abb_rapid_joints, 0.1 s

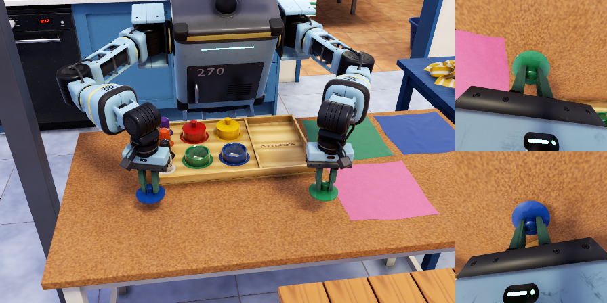R joints 113 43 -82 85 -95 92 -120, 584 -271 75, 0 0 -100, -30 -95 0, 21. L joints 118 20 -85 56 86 -92 25, 662 184 90, 1 0 -100, -18 -98 0, 21. Torso joints 367. Base. Camera 1544 -205 838, -81 12 -57, 15 99 0
T_ROB_R: MoveAbsJ [113.2,42.5,-82.4,85.2,-95.4,92.5,-120.3], vmax, fine, tool0;
T_ROB_R: g_MoveTo 21.0;
T_ROB_L: MoveAbsJ [117.6,20.3,-84.8,56.3,85.6,-92.1,25.3], vmax, fine, tool0;
T_ROB_L: g_MoveTo 21.1;
Set_torso [367.4];
Set_base [0.0,0.0,0.0];

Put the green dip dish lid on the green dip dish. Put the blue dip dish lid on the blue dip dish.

T_ROB_R: MoveAbsJ [115.9,42.5,-81.2,85.4,-93.7,95.7,-121.6], vmax, fine, tool0;
T_ROB_R: g_MoveTo 14.5;
T_ROB_L: MoveAbsJ [119.8,20.6,-83.2,61.2,86.5,-95.5,28.9], vmax, fine, tool0;
T_ROB_L: g_MoveTo 14.7;
Set_base [-0.2,-0.1,0.0];
